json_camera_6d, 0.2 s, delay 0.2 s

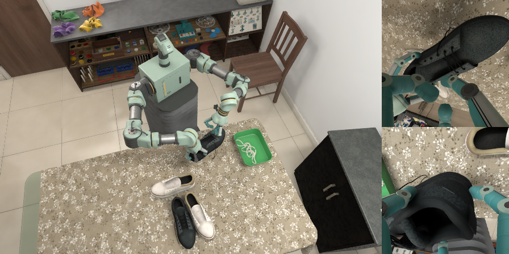R 29 146 1454, 17 39 90, -94 -22 27, 91, tips 0 -57 146, 46 22 146, -47 22 147. L 131 27 1424, -28 69 67, 70 -33 63, 9, tips 0 0 147, 16 -9 109, -16 -10 109. Base. Camera 1564, -1 -52 -85
{"right": {"position": [0.029, 0.146, 1.454], "rotation": [-0.304, 0.893, -0.331, -0.938, -0.220, 0.268], "gripper": 0.091, "thumb": [0.000, -0.057, 0.146], "index": [0.046, 0.022, 0.146], "middle": [-0.047, 0.022, 0.147]}, "left": {"position": [0.131, 0.027, 1.424], "rotation": [-0.660, -0.640, 0.393, 0.699, -0.332, 0.634], "gripper": 0.009, "thumb": [0.000, 0.000, 0.147], "index": [0.016, -0.009, 0.109], "middle": [-0.016, -0.010, 0.109]}, "base": [0.000, 0.000, 0.000]}

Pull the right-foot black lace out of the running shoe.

{"right": {"position": [0.029, 0.145, 1.453], "rotation": [-0.303, 0.896, -0.324, -0.937, -0.218, 0.272], "gripper": 0.075, "thumb": [-0.001, -0.028, 0.142], "index": [0.027, 0.009, 0.142], "middle": [-0.016, -0.004, 0.136]}, "left": {"position": [0.128, 0.035, 1.444], "rotation": [-0.655, -0.646, 0.391, 0.743, -0.459, 0.486], "gripper": 0.009, "thumb": [0.000, 0.000, 0.147], "index": [0.016, -0.009, 0.109], "middle": [-0.016, -0.010, 0.109]}, "base": [0.000, 0.000, 0.000]}
